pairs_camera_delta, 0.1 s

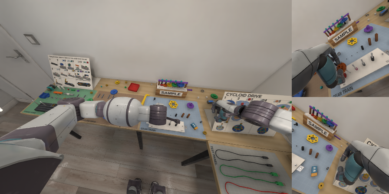R 445 120 631, 0 65 76, 15 -75 64, 10, tips 24 37 133, 26 80 135, 9 54 93. L 88 143 681, -2 66 75, -15 74 -65, 10, tips 24 -37 133, 27 -78 135, 9 -56 79. Base. Head 9 50. Camera 710, 0 -65 -76

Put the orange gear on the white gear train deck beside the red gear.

R: position x=-1 y=+0 z=+0 thumb thumb_x=+0 thumb_y=+0 thumb_z=+0 index index_x=+0 index_y=+0 index_z=+0 middle middle_x=+0 middle_y=+0 middle_z=+0 | L: position x=+6 y=+6 z=+1 rotation rx=-0.1 ry=+0.1 rz=+0.0 grip=-10 thumb thumb_x=+0 thumb_y=-5 thumb_z=-2 index index_x=+1 index_y=+5 index_z=-2 middle middle_x=+0 middle_y=+1 middle_z=+0 | base forward=+0 left=+0 turn_left=+0.0
